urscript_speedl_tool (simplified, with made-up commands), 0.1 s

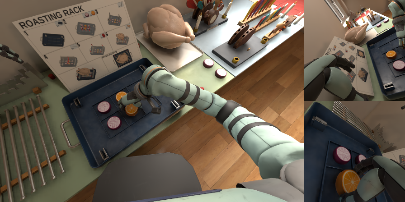R -73 462 204, 0 100 0, -100 0 0, 49, tips 13 8 105, 18 70 105, 3 70 105. L -398 259 222, 19 98 -2, -55 9 -83, 80, tips 13 7 104, 18 -86 105, 3 -85 105. Base. Head -6 50. Camera 513, 2 89 46, 100 -3 0

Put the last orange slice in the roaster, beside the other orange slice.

right: speedl(in_tool([0.000, 0.000, 0.000, 0.00, 0.00, 0.00]), a=5)
right: rq_move(146)
right: set_thumb([0.000, 0.000, 0.000])
right: set_index([0.000, 0.000, 0.000])
right: set_middle([0.000, 0.000, 0.000])
left: speedl(in_tool([0.000, 0.000, 0.000, 0.00, 0.00, 0.00]), a=5)
left: rq_move(3)
left: set_thumb([0.000, 0.000, 0.000])
left: set_index([0.000, 0.000, 0.000])
left: set_middle([0.000, 0.000, 0.000])
set_base([0.000, 0.000, 0.00])
set_head([0.00, 0.00])
